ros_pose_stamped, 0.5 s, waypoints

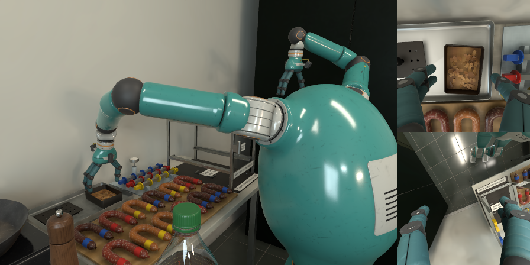R 329 -279 402, 0 0 -100, 0 100 0, 126, tips 0 -75 146, 12 74 147, -12 74 147. L 529 513 74, 16 7 -98, 29 -96 -2, 102, tips 0 60 146, 12 -59 146, -12 -59 146. Base. Camera -476 757 504, 81 -54 -23, -55 -83 1
right_pose: {position: {x: 0.3294, y: -0.2787, z: 0.4021}, orientation: {x: 0.001, y: 1.000, z: 0.001, w: 0.001}}
right_gripper: {position: 0.1261}
right_thumb: {thumb_x: 0.0000, thumb_y: -0.0749, thumb_z: 0.1456}
right_index: {index_x: 0.0115, index_y: 0.0737, index_z: 0.1467}
right_middle: {middle_x: -0.0115, middle_y: 0.0737, middle_z: 0.1467}
left_pose: {position: {x: 0.5295, y: 0.5129, z: 0.0739}, orientation: {x: -0.986, y: -0.144, z: -0.085, w: 0.021}}
left_gripper: {position: 0.1018}
left_thumb: {thumb_x: 0.0000, thumb_y: 0.0599, thumb_z: 0.1456}
left_index: {index_x: 0.0115, index_y: -0.0590, index_z: 0.1464}
left_middle: {middle_x: -0.0115, middle_y: -0.0590, middle_z: 0.1464}
base: {forward: 0.0000, left: 0.0000, turn_left: 0.000}

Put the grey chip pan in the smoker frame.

right_pose: {position: {x: 0.3293, y: -0.2787, z: 0.4023}, orientation: {x: 0.001, y: 1.000, z: 0.001, w: 0.001}}
right_index: {index_x: 0.0115, index_y: 0.0736, index_z: 0.1468}
left_pose: {position: {x: 0.5306, y: 0.5131, z: 0.0389}, orientation: {x: -0.986, y: -0.144, z: -0.086, w: 0.021}}
left_gripper: {position: 0.1019}
left_thumb: {thumb_x: 0.0000, thumb_y: 0.0606, thumb_z: 0.1451}
left_index: {index_x: 0.0115, index_y: -0.0597, index_z: 0.1470}
left_middle: {middle_x: -0.0115, middle_y: -0.0597, middle_z: 0.1470}
